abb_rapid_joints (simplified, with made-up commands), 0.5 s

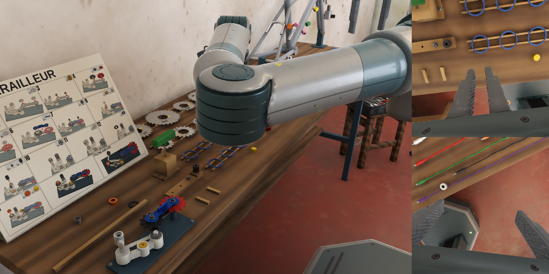R joints 127 95 -97 130 -72 114 -106, 327 -500 1009, 0 0 -100, -56 -83 0, 128. L joints 84 69 -80 134 91 -95 66, 427 338 876, 0 1 -100, 0 -100 -1, 18. Torso joints 608. Base. Camera 3 1075 1323, 49 -74 -46, -83 -56 0
T_ROB_R: MoveAbsJ [127.0,94.5,-96.7,130.0,-71.8,114.4,-106.0], v10, fine, tool0;
T_ROB_R: g_MoveTo 128.0;
T_ROB_L: MoveAbsJ [83.9,68.6,-80.3,134.2,90.9,-94.9,65.7], v10, fine, tool0;
T_ROB_L: g_MoveTo 18.4;
Set_torso [607.9];
Set_base [0.0,0.0,0.0];

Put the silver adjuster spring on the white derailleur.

T_ROB_R: MoveAbsJ [125.4,94.5,-95.0,129.9,-71.6,114.4,-106.0], v20, fine, tool0;
T_ROB_L: MoveAbsJ [85.3,46.0,-82.2,136.1,90.9,-95.5,90.1], v300, fine, tool0;
Set_torso [606.6];
Set_base [0.0,0.1,0.0];
